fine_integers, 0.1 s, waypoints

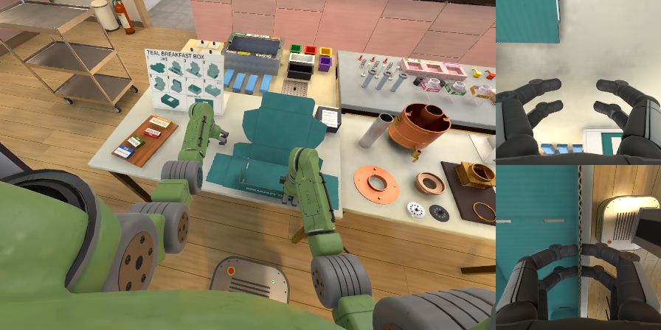R 435 -82 825, -3 0 -100, -100 0 3, 0, tips 19 -6 128, 18 8 132, -18 7 131, -18 -7 130. L 676 310 800, 28 0 -96, 0 100 0, 46, tips 18 31 131, 18 -31 130, -18 -30 131, -18 31 130. Base. Camera 100 16 1555, 52 11 -85, 21 -98 0
43480,-8213,82531,22036,-22040,-334,0,1881,-600,12839,1842,776,13163,-1842,732,13061,-1842,-698,13046,67643,30999,79987,3,28608,3,4621,1842,3136,13059,1842,-3085,13038,-1842,-3034,13059,-1842,3126,13027,0,0,0

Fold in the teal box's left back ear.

43487,-8231,82359,22073,-22087,-333,78,1853,936,11727,1842,-2090,10729,-1842,-1904,10800,-1842,1907,10791,71823,30461,79953,13,28090,13,4664,1842,3155,13024,1842,-3198,13039,-1842,-3030,13052,-1842,3128,13020,12,-4,-1
